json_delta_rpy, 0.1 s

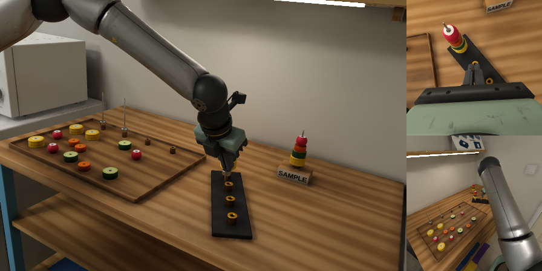R 528 -494 92, 50 -5 -87, -11 -99 0, 3. Base. Camera -179 -795 454, 82 44 -36, 49 -86 8

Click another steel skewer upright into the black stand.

{"arm": {"position": {"x": 4.7, "y": -0.8, "z": -2.8}, "grip": 0.00}}
